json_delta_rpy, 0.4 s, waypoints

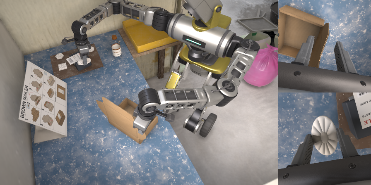R 392 -521 134, 14 -7 -99, -46 -89 -1, 45. L 570 42 213, 0 -13 -99, 99 13 -1, 40. Base. Camera 887 305 975, -46 -40 -79, -60 80 -5

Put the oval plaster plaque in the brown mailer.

{"right": {"position": {"x": 33.5, "y": 137.5, "z": -9.2}, "rotation": {"roll": 0.8, "pitch": 0.0, "yaw": 8.5}, "grip": 0.36}, "left": {"position": {"x": 0.1, "y": 0.3, "z": -0.2}}}
